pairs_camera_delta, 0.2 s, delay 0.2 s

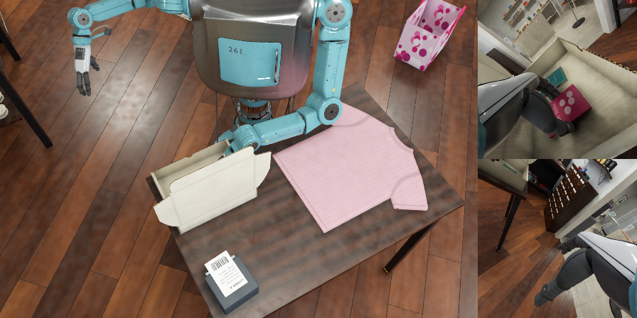R -535 -287 1604, 2 52 86, -15 85 -51, 96, tips 15 -12 123, 21 106 124, 4 106 125. L -71 72 1492, 1 52 86, 87 -42 25, 64, tips 15 -8 125, 21 -87 126, 4 -88 125. Base. Camera 1334, -2 -52 -86

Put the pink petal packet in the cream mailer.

L: position x=+0 y=+2 z=+3 grip=-15 thumb thumb_x=+1 thumb_y=-16 thumb_z=-1 index index_x=-1 index_y=+10 index_z=-1 middle middle_x=+0 middle_y=+5 middle_z=-1 | base forward=+0 left=+0 turn_left=+0.0
